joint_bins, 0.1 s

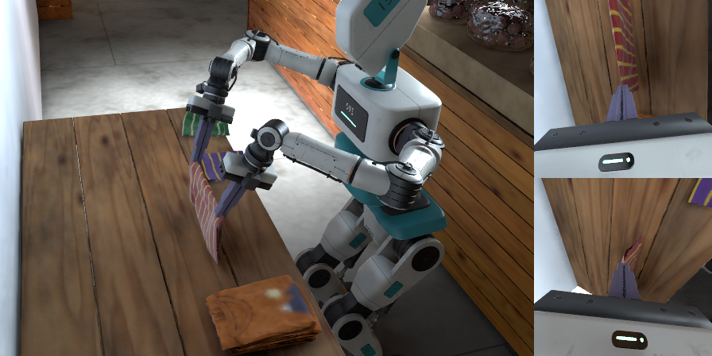R joints 106 30 -94 88 -84 64 -35, 589 -40 975, 38 37 -85, -92 0 -40, 2. L joints 107 50 -92 91 -85 75 -50, 589 227 974, 40 -21 -89, -91 1 -41, 2. Torso joints 262. Base. Camera 929 1431 1864, -30 -79 -53, -95 32 6

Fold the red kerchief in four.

128 132 128 131 126 127 126 6 128 126 128 131 125 126 132 3 128 128 128 128
